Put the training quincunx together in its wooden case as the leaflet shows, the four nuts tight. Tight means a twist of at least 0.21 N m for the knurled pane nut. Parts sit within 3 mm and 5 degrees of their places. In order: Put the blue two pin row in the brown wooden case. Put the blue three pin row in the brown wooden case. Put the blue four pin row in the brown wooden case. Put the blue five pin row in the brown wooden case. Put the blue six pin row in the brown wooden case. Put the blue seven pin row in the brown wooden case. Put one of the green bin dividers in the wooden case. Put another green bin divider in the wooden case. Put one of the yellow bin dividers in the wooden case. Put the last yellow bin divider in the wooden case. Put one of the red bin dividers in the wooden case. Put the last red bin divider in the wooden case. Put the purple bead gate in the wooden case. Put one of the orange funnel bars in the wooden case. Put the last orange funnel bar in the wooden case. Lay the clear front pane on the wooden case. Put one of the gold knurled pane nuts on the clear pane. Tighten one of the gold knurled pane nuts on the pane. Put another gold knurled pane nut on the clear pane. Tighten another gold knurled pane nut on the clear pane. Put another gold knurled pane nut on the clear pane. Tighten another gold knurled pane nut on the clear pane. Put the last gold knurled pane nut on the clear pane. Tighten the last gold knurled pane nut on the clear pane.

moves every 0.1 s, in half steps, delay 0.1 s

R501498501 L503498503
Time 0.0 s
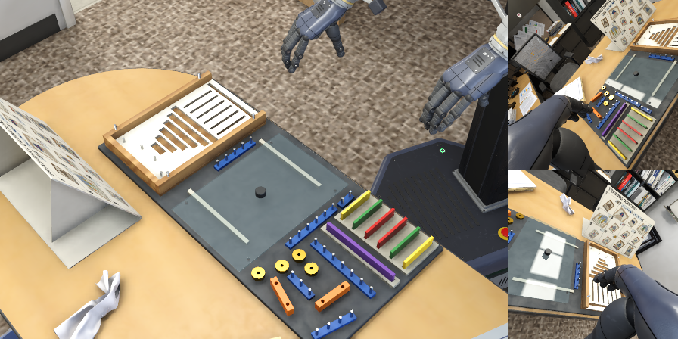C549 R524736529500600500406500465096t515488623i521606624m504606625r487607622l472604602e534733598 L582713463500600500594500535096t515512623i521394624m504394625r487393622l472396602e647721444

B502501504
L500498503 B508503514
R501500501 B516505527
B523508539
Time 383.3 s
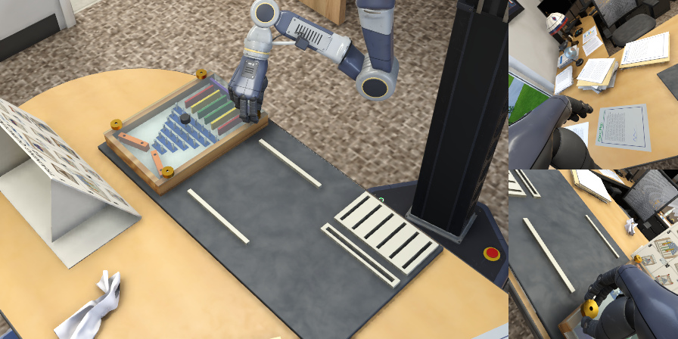C549 R490780533500600500455500411019t514529624i524564625m506563625r490541562l479540556e562762543 L624694407500600500558500582096t515512623i521394624m504394625r487393622l472396602e689702428

R501502501500604500500l500500498
R501502501500604500500t504516495r500501497l500501498
R501502501500600500500
R501502501500598500500r500501498l500501498e551476490
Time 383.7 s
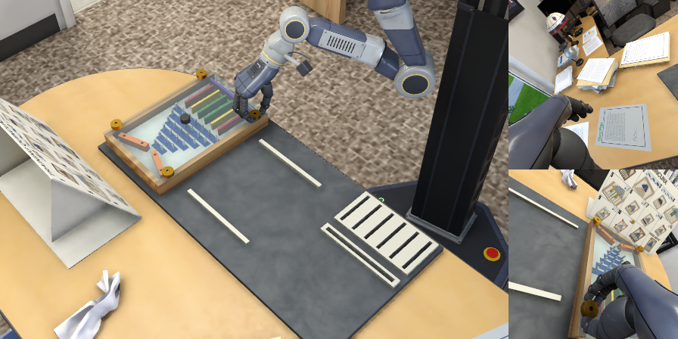C549 R490780533501600500406501466019t514530624i524564625m506563625r490541559l478540553e582758540 L625694407500600500558500582096t515512623i521394624m504394625r487393622l472396602e689702428

R501502501500596500500
R500502500500596500500
R500502500500596500500r500501499l500501499
R500502500501586501500t502509498i499495499m500495498
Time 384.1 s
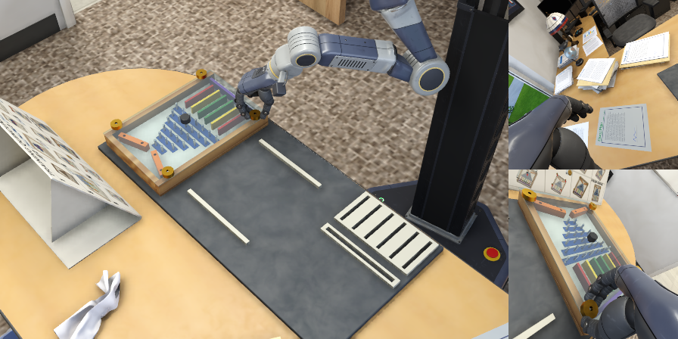C549 R490780533501600499404501529019t515530624i524564625m506563625r490541557l478541552e587755539 L624694407500600500558500582096t515512623i521394624m504394625r487393622l472396602e689702428

R499500501503566500500t500501500i500499500m500499500r500500501l500500501
R500500503501534499500t500499500i500501500m500501500r500499501l500499501
R500500503500492500500t500498500i500503500m500503500
R501500501499456499500t501497500i500504500m500504500
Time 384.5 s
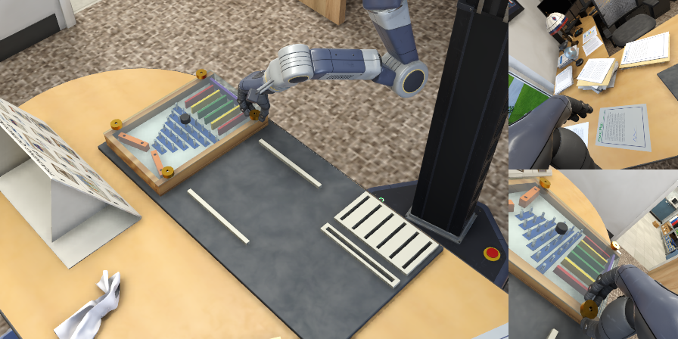C549 R490780533500600500428500569022t514527624i525565626m506564625r490541558l478541552e576760542 L624694407500600500558500582096t515512623i521394624m504394625r487393622l472396602e689702428

R501500501499426499500t501495500i500506500m500507500r500500501l501500501
R500500503500410500500m500505500r500500503l501498503e558474480
R500500503500406503500i499503500r500499504l501499505
R498500504499406501500
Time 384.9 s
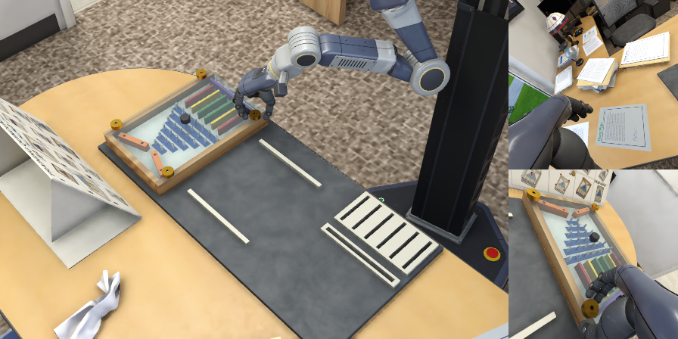C549 R490780533501600500402501518033t515523624i525571626m506571625r490541560l478539554e587755539 L625694407500600500558500582096t515512623i521394624m504394625r487393622l472396602e689702428

R498498504499404501500r500500502l500500503
R497498503499402501500r500500502
R499500501499400501500t500506500i500494500m500495500r500500504l500500503
R499500501500394500500t500505500
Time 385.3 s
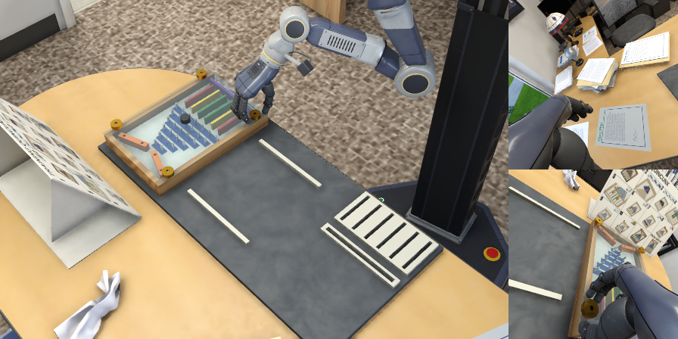C549 R490780533500600500415501447034t515522624i524571626m506571625r490540563l478539558e582757540 L624694407500600500558500582096t515512623i521394624m504394625r487393622l472396602e689702428

R500498503499398499500t500505500i500494500m500495500
R500498503499422499500t500504500i500494500m500494500
R500500503499452499500t500504500i500499500
R503500503499478499500t500501499i500497499m500499499
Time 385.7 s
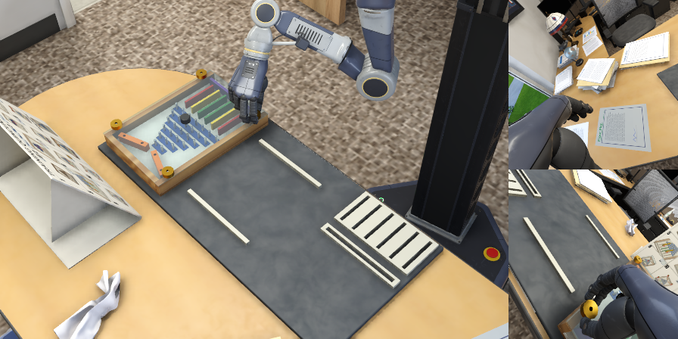C549 R490780533500600500465500406022t515528625i524565626m506565626r490540566l478539560e562762543 L624694407500600500558500582096t515512623i521394624m504394625r487393622l472396602e689703428

Rt500508498i499495498m500497498r500500499l501500498
Rt501514496i499491498m500493497r500500497
Rt501516495i498491497m500491496l501500497
R501500501500508500500r500500497
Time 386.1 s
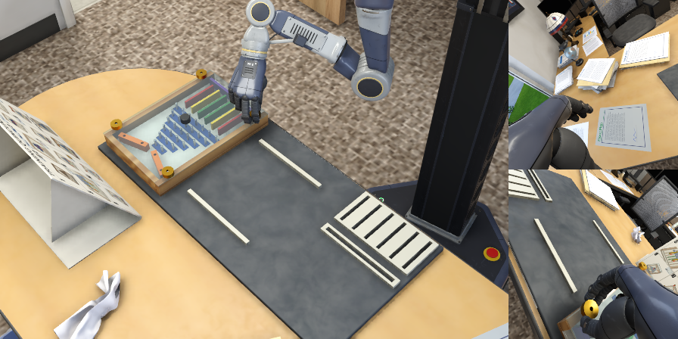C549 R490780533500600500470500405020t515530624i524564626m506565625r490540564l479539558e559762544 L624694407500600500558500582096t515512623i521394624m504394625r487393622l472396602e689703428

R501500501500526500500t501515495i498491497m499490496r500500497l500500497
R501500501501550499500r500500497
R501500501501582499500m500491497r500500497l500500498e582488482
R501500501500602500500r500500497l500501498
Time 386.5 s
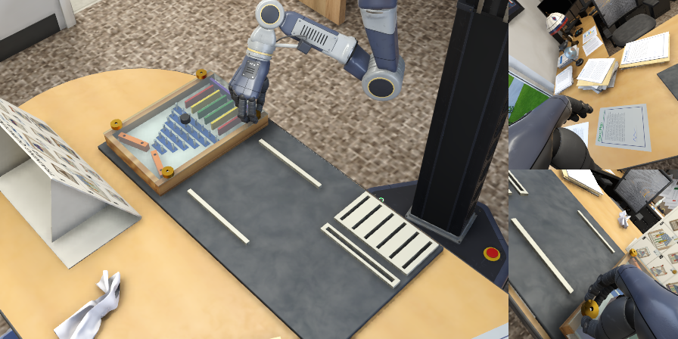C549 R490780533501600500451500413019t515530624i524563625m506564625r490540561l479539555e565762543 L624694407500600500558500582096t515512623i521394624m504394625r487393622l472396602e689702428

R501500501500606500500
R501500501501602501500r500501498l500501498
R501500501501596501500e555476491
R501500501500592500500
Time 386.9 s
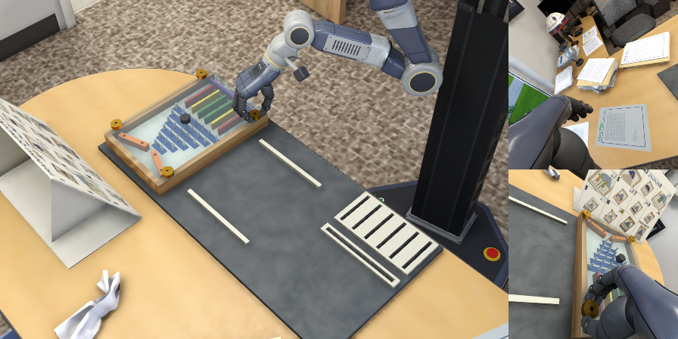C549 R490780533501600500402501481019t514530624i524563625m506565625r490541558l478541553e585756540 L624694407500600500558500582096t515512623i521394624m504394625r487393622l472396602e689702428

R501500501500592500500t502515496r499501499l500501498
R501502501500594500500
R500500503500590500500t502511497i499494498m500493497r500501499l500500499
R500500503501572499500t500503499i500498499m500498499r501500500l500499501
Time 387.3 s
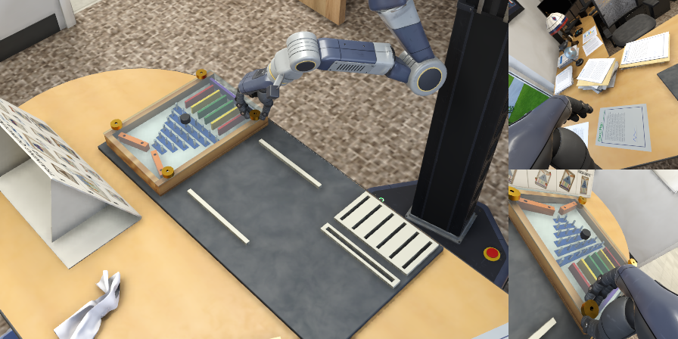C549 R490780532500600499413500549019t514530624i524564625m506565625r490542557l478542551e585756540 L624694407500600500558500582096t515512623i521394624m504394625r487393622l472396602e689702428

R500500503501546499500t500499500i500501500m500501500r501499501
R500498503500504500500t500498500i500502500m500502500r500499501
R501498501500466500500t500497500i499504500m500503500e540486484
R501500501500434500500t500496500i500506500m500505500
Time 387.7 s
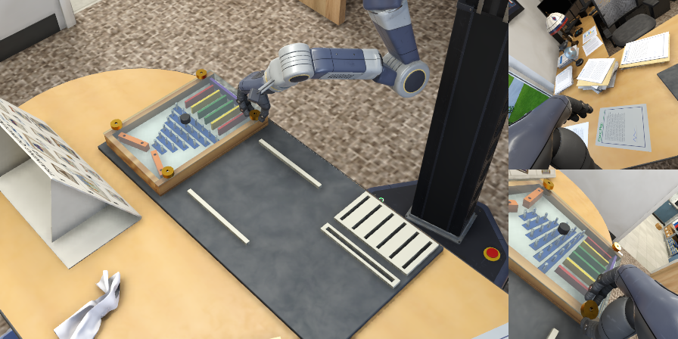C549 R490780532500600500424500565024t514527624i524565625m506567625r491541557l478541552e577760542 L624694407500600500558500582096t515512623i521394624m504394625r487393622l472396602e689702428

R500500503500414500500t500496500i500505500r500499504l500500502
R500500503500406500500t501497500l501499505
R500500503499404501500
R498498504499404501500r499501504l500500502
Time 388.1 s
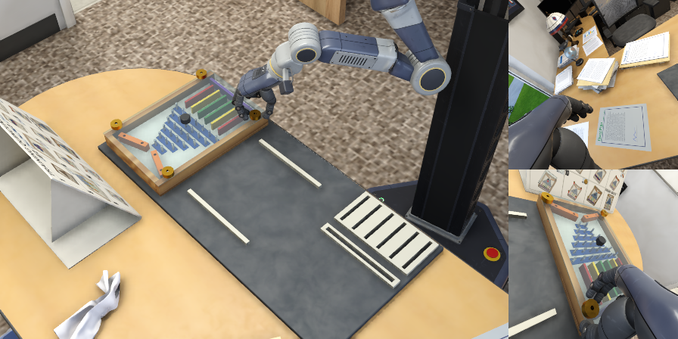C549 R490780532502600500400502506033t515523624i524571625m506571625r491540561l478540555e588755539 L625694407500600500558500582096t515512623i521394624m504394625r487393622l472396602e689702428

R497498503499402501500l500500502
R499500501499400501500t500503500i500497500m500496500r500500504l500499503
R500498503499394501500i500496500m500495500
R500498503499394501500t500503500i500496500m500495500
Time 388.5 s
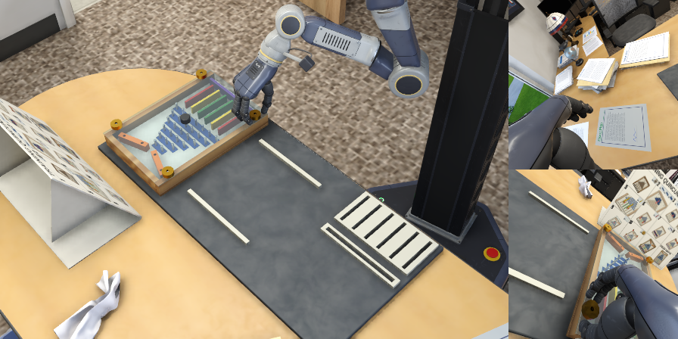C549 R490780533500600500423501436030t515524624i524570625m506569625r490540565l478539559e579759541 L624694407500600500558500582096t515512623i521394624m504394625r487393622l472396602e689702428

R500498503499416499500t500503501i500496500m500495500
R500500503499444499500i500496500m500495500
R500500503499470499500t500504500i500496500m500499500
Rt500500499i500495500
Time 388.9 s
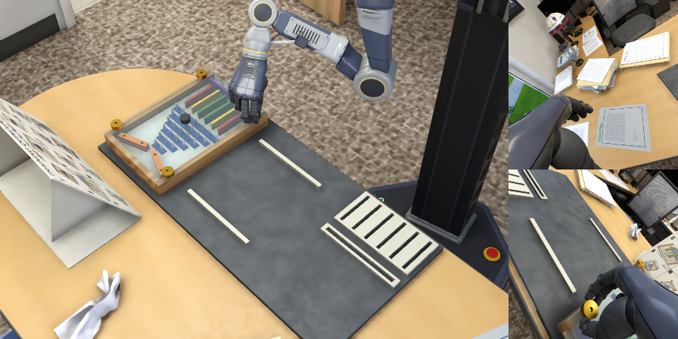C549 R490780533500600500466500406023t515527625i524565625m506564626r490540566l478539559e561762543 L624694407500600500558500582096t515512623i521394624m504394625r487393622l472396602e689703428

Rt500505499i499499500m500497499
Rt501511497i499496498m500493497r500500498l501501498
R501500501500504500500t501518495i499493497m499490496r500500497
R501500501500520500500t501515496m499491497l501501497
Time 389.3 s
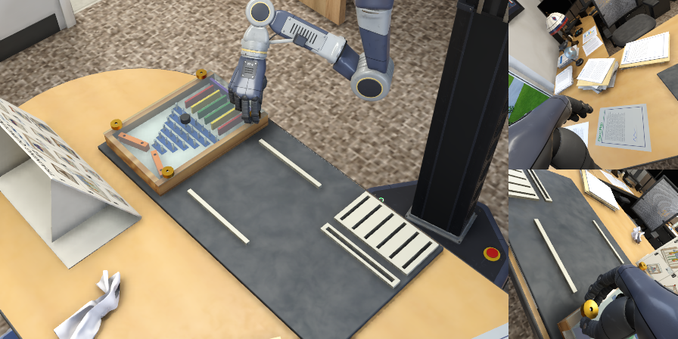C549 R490780533500600499470500405021t515528624i524564625m506564625r490540565l479539558e559762544 L624694407500600500558500582096t515512623i521394624m504394625r487393622l472396602e689703428

R501500501500542500500r500500497
R503502500501574499500t502515496m500492497r500500497l500500498
R501502499501598499500t503517495i498493498m500491496r500500497l500500498e602478480
R501502501500604500500r500500497l500500498
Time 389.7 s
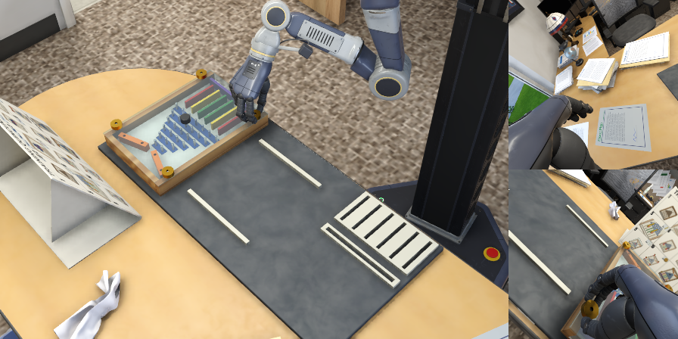C549 R490780533501600500433501426020t514529624i524563625m506563625r490540561l479540555e569761543 L624694407500600500558500582096t515512623i521394624m504394625r487393622l472396602e689702428

R501502501500602500500r500500497l500501498
R501500501501598501500i499492498m500491497l500501498
R500502500501594501500e537484492
R500502500500592500500r499501498l500501498
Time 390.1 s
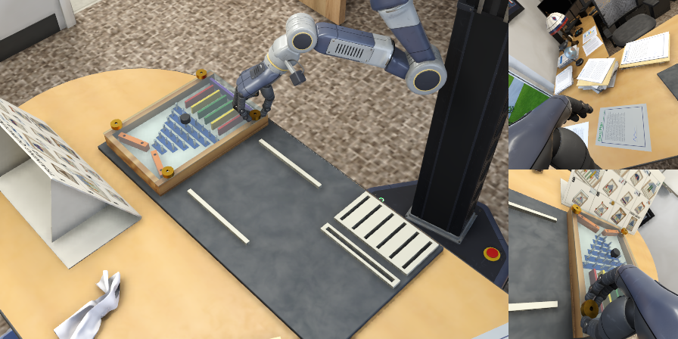C549 R490780533501600500400501493019t515529624i524564625m506563625r491540558l479541553e587755540 L624694407500600500558500582096t515512623i521394624m504394625r487393622l472396602e689702428

R500502500500592500500
R500502500500594500500t502514496i499493498m500492497r500501499
R499500501500580500500t501506499i500497499m500497499r500500501
R500500503501556499500t500499500i500501500m500501500l500499501
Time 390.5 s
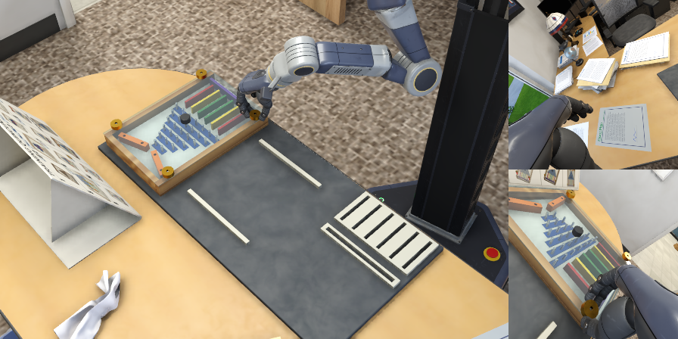C549 R490780533500600499419500558020t515529624i524564625m506564625r490541557l478542551e583757540 L624694407500600500558500582096t515512623i521394624m504394625r487393622l472396602e689702428

R500500503501516499500t500498500i500502500m500502500r500499501
R500500503500476500500t501497500i500503500m500503500
R501500501499442499500t501497500i500504500m500504500
R501500501500418500500t501496500i500505500m500506500r500500502l501499502
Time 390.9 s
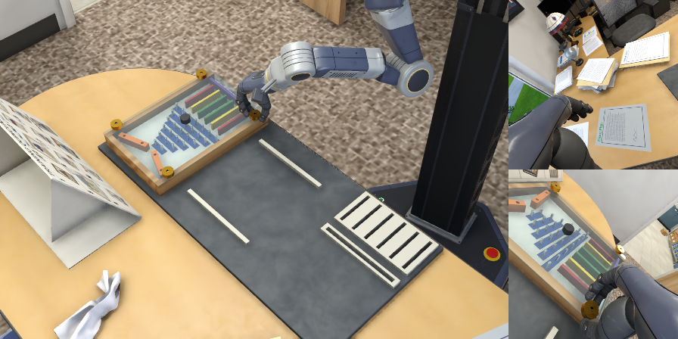C549 R490780532500600499419501559026t515526624i524567625m506567626r490540558l478541552e579759542 L624694407500600500558500582096t515512623i521394624m504394625r487393622l472396602e689702428

R501500501500408500500t500497500m500504500r500501505l501499504e551478484
R500500503500408500500l500499503
R498500504499410501500r500499503l500500502
R498498504499406501500r500499503l500500502
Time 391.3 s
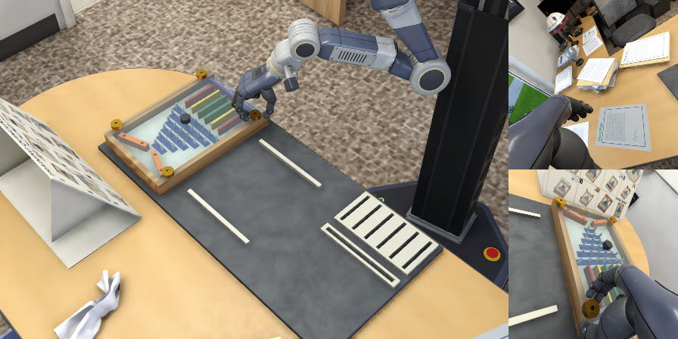C549 R490780532501600500400501495033t515523624i524571625m506571626r490541562l478539556e588755539 L625694407500600500558500582096t515512623i521394624m504394625r487393622l472396602e689702428

R500500503499402501500t500501500m500499500r500500503l501500504
R499500501499396501500t500505500i500496500m500494500
R499500501499390501500
R500498503500406500500t500504500i500496500m500494499r500500501
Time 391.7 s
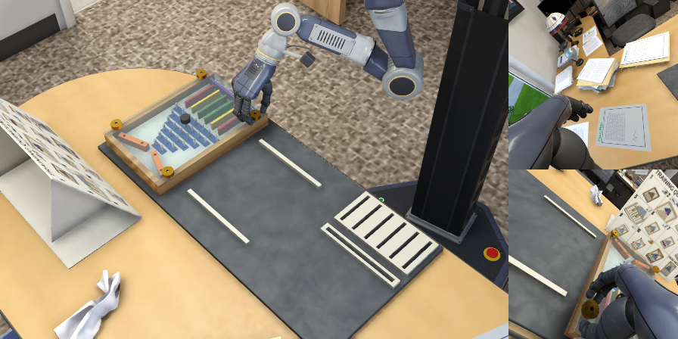C549 R490780533500600500432500427028t515525624i524569625m506568626r490540566l479539559e576760541 L624694407500600500558500582096t515512623i521394624m504394625r487393622l472396602e689702428

R500498503499432499500t500504500i500496500m500494499
R501500501499460499500t500504500i500496500m500499500
Rt500499500i500496500
Rt500503499i499499500m500498499
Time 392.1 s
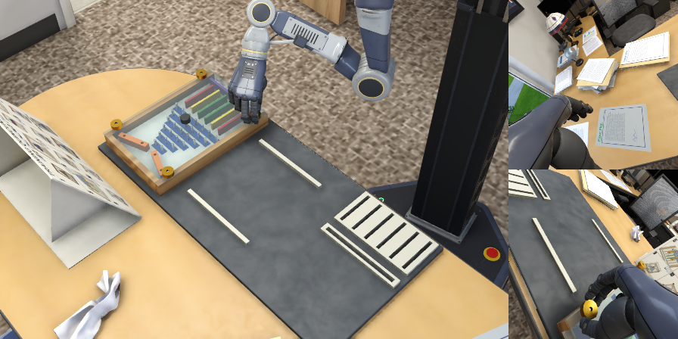C549 R490780533499600500470500405022t515528625i524565625m506565626r490540566l479539560e560762544 L624694407500600500558500582096t515512623i521394624m504394625r487393622l472396602e689703428

Rt501510498i499497499m500494498r500500498l500500498
Rt501516495i499495498m500491496r500500497
R500500503500512500500t502517495i499493498m500490496l501500497
R501500501500530500500t501511497i499496499m500493497r500500497
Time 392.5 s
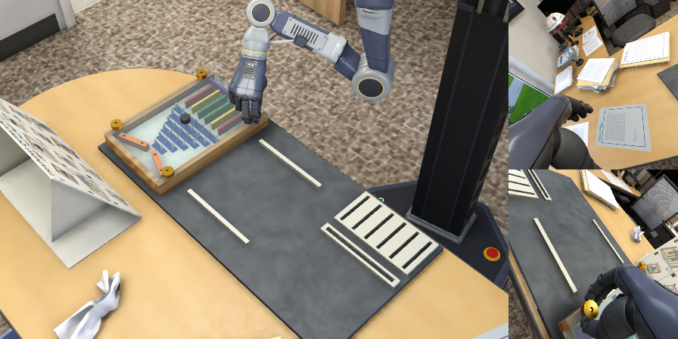C549 R490780533500600500470500405020t515529624i524564625m506564625r490540565l479539558e560762544 L624694407500600500558500582096t515512623i521394624m504394625r487393622l472396602e689703428

R501500501500560500500r500500497l501500498
R501502501501592499500t501511497m499492497r500500497l500500498e592484481
R501500501500604500500t501513496i499495498r500500497l500500498
R501500501500604500500t502515496i499494498m500491497r500500497l500500498
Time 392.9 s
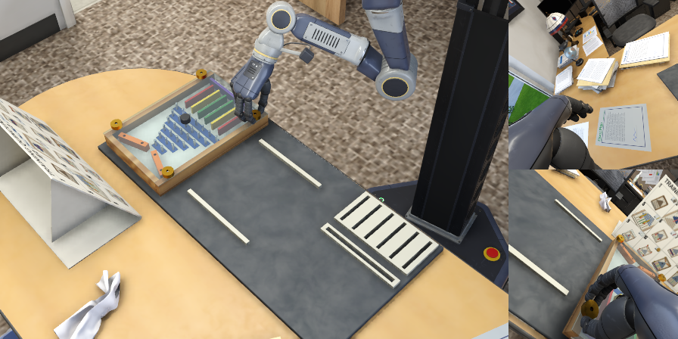C549 R490780533501600500424501435020t515529624i523564625m506564625r491540561l479540555e573761541 L624694407500600500558500582096t515512623i521394624m504394625r487393622l472396602e689702428

R501500501500600500500m500490496l500500498
R501500501500594500500r500501498l500501498e547478494
R500500500501592501500l500501498
R500502500501594501500
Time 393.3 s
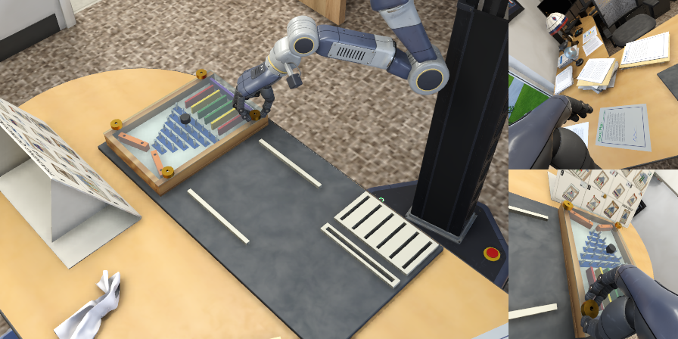C549 R490780533501600500400501503019t515530624i524564625m506565625r491540558l479540553e588755540 L624694407500600500558500582096t515512623i521394624m504394625r487393622l472396602e689702428

R500500500500594500500i499493498r499501499l500501499
R499500501500586500500t501508498i499496499m500494498r500501499
R500500503500566500500t500501500i500499500m500499500r500500501l500500501
R500500503500534500500t500499500i500502500m500501500r500499501l500499501
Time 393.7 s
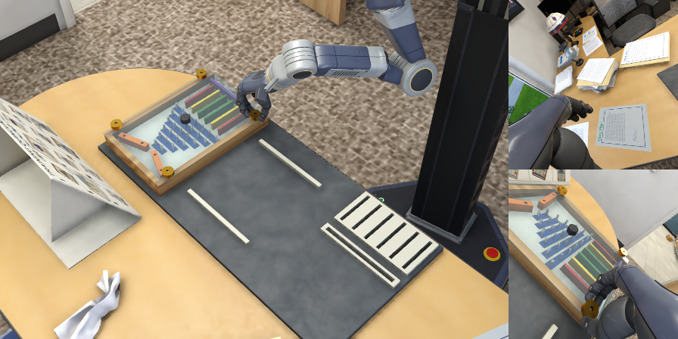C549 R490780532500600500423500564020t515529624i524564625m506565625r490541557l478541551e580758541 L624694407500600500558500582096t515512623i521394624m504394625r487393622l472396602e689702428

R500500503501492499500t500498500i500503500m500503500
R501500501501456499500t501497500i500504500m500504500
R501500501499426499500t501495500i500505500m500505500r500500501l501500501
R500500503500410500500i500503500r500500504l500500502e560476479
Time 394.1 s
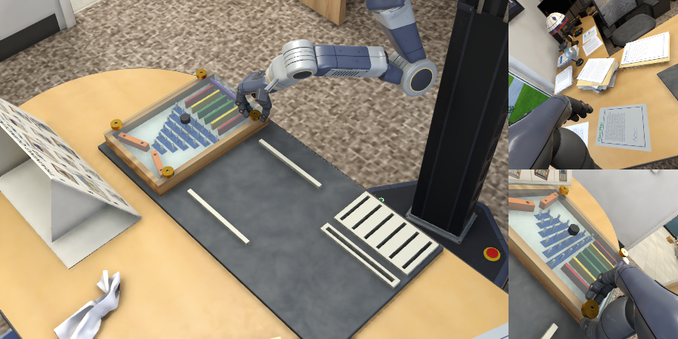C549 R490780532501600500414501552027t515526624i524568625m506569625r490540558l478540552e580758541 L624694407500600500558500582096t515512623i521394624m504394625r487393622l472396602e689702428

R500498503500408503500t500497500i500502500r500499504l501499505
R498498504499408501500l500499504
R498498504499406501500r500500502l500499504
R498500504499404501500r500500502l500500502
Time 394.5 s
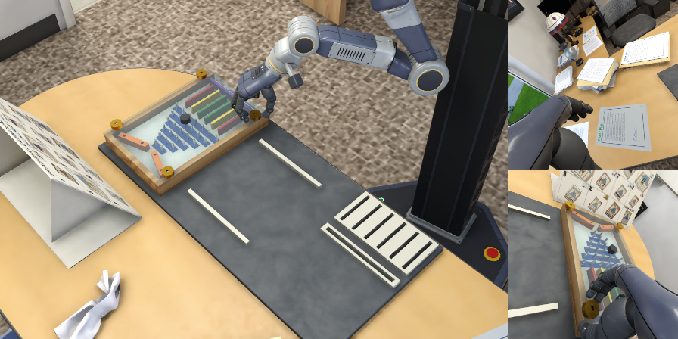C549 R490780532501600500401501484033t515523624i524571625m506571625r490539562l479539557e588755539 L625694407500600501558500582096t515512623i521394624m504394625r487393622l472396602e689703428

R498500504499400501500t500505500i500496500m501495500r500501504l500500502
R499500501500394500500
R499498501500398500500t500505500i500496500m500495500
R500498503499420499500t500504500i500496500m500495500
